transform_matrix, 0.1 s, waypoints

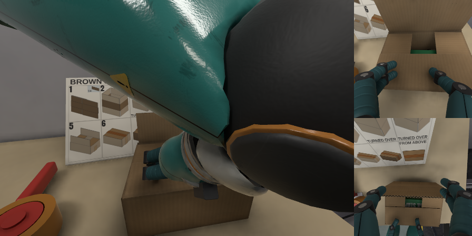R 587 -1 222, 18 6 -98, 23 -97 -1, 114, tips 0 -66 146, 12 65 147, -12 65 147. L 412 -5 124, 68 18 -71, 16 -98 -10, 66, tips 0 42 145, 12 -41 147, -12 -41 146. Base. Head 0 20. Camera 201 0 300, 94 0 -34, 0 -100 0
right matrix: 0.956 0.230 0.182 0.587 0.224 -0.973 0.057 -0.001 0.190 -0.013 -0.982 0.222; gripper: 0.114; thumb: 0.000 -0.066 0.146; index: 0.012 0.065 0.147; middle: -0.012 0.065 0.147
left matrix: 0.717 0.160 0.679 0.412 0.047 -0.982 0.182 -0.005 0.696 -0.098 -0.712 0.124; gripper: 0.066; thumb: 0.000 0.042 0.145; index: 0.012 -0.041 0.147; middle: -0.012 -0.041 0.146
base: 0.000 0.000 0.000
head: -0.001 0.350

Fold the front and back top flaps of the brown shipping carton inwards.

right matrix: 0.950 0.238 0.203 0.597 0.229 -0.971 0.069 -0.001 0.214 -0.019 -0.977 0.182; gripper: 0.093; thumb: 0.000 -0.058 0.145; index: 0.012 0.049 0.147; middle: -0.012 0.049 0.147
left matrix: 0.732 0.153 0.664 0.410 0.036 -0.982 0.188 -0.005 0.680 -0.114 -0.724 0.119; thumb: 0.000 0.043 0.146
head: 0.002 0.346
